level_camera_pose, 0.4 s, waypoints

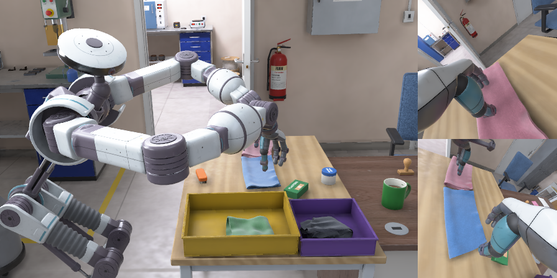R 215 663 1403, -5 100 -7, 65 8 76, 64, tips 21 16 153, 29 100 155, 6 100 154. L 206 721 1789, 1 100 3, -22 3 -98, 63, tips 21 -16 154, 29 -99 154, 6 -100 155. Base. Camera 757, -1 37 93, 100 3 0
R554666601495600493565508576064t500500500i500500500m500500500 L551680697501600503478503402063t500500500i500500500m500500500 B500500500

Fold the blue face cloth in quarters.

L551682697501600503478503402063t501499500m500499500
